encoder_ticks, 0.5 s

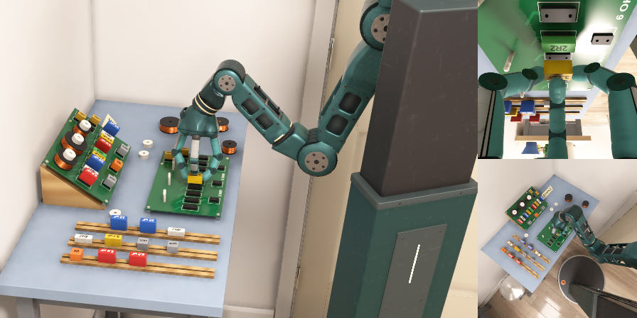R joints -59 11 122 3 -99 -149, 220 345 57, -34 16 -93, -78 -59 19, 21, tips 0 -24 152, 23 13 151, 6 -3 137. Torso joints 678. Base. Camera -1089 795 949, 79 -33 -52, -35 -93 7
1381,2168,3438,2082,922,358,21,0,-24,152,23,13,151,6,-3,137,678,0,0,2048

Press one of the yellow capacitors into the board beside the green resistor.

1381,2164,3438,2082,927,358,6,0,3,137,-12,-6,129,6,-3,137,678,0,0,2048
